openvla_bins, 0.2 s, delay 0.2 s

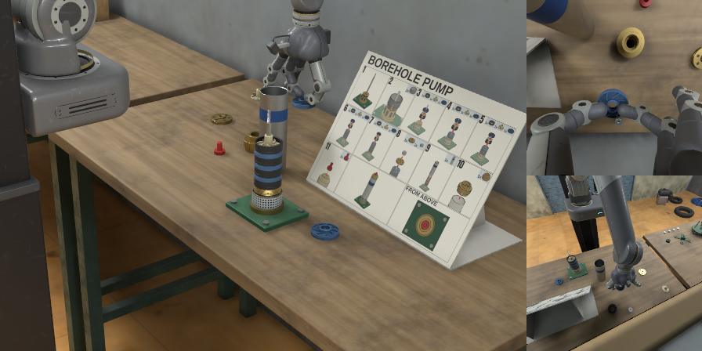R 91 -175 1944, -1 90 44, -55 -38 74, 16, tips 0 -23 158, 30 103 172, 0 16 160, -30 104 173. Base. Camera 806, 2 -90 -44

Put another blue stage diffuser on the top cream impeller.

125 116 93 128 128 128 1 128 128 128 128 128 128 128 128 128 128 128 128 128 128 128
